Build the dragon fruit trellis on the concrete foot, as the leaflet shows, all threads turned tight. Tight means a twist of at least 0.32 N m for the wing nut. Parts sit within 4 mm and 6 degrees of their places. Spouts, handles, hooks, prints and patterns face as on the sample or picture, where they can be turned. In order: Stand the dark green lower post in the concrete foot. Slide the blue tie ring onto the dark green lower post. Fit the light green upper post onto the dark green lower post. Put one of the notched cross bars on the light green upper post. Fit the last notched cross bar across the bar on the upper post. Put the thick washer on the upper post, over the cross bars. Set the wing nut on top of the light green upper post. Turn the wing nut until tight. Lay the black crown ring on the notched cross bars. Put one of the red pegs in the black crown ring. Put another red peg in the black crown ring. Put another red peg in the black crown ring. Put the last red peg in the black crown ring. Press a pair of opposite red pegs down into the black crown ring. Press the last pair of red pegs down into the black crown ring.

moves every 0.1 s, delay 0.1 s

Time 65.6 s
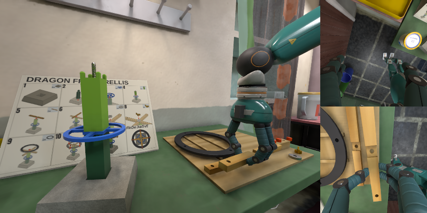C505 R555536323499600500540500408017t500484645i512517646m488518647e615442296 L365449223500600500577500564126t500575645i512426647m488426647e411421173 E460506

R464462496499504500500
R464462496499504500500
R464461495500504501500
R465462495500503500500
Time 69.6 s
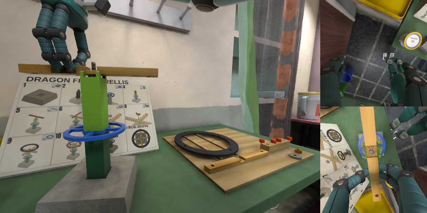C505 R454485313500600498503498400017t500484645i512517646m488518647e528439320 L365449223500600500577500564126t500575645i512426647m488426647e411421173 E460506

hold
R500500500500500499500
hold
R500500500
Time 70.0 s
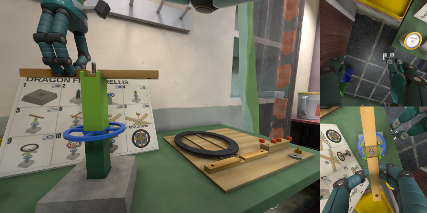C505 R454487313501600498502498400017t500484645i512517646m488518647e527440320 L365449223500600500577500564126t500575645i512426647m488426647e411421173 E460506

Rt500515494i500487494m500486495
Rt500505499i500495499m500495499
Rt500499500i500501500m500501500
Rt500498500i500502500m500502500
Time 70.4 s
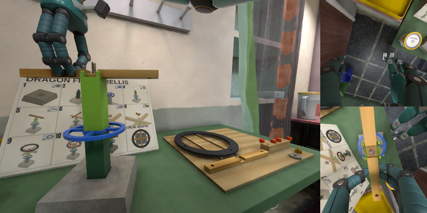C505 R454487313501600498502498400018t500483646i512517646m488518647e527440320 L365449223500600500577500564126t500575645i512426647m488426647e411421173 E460506

Rt500497500i500503500m500503500
Rt500497500i500504500m500504500
Ri500503500m500503500
Rt500497500m500501500
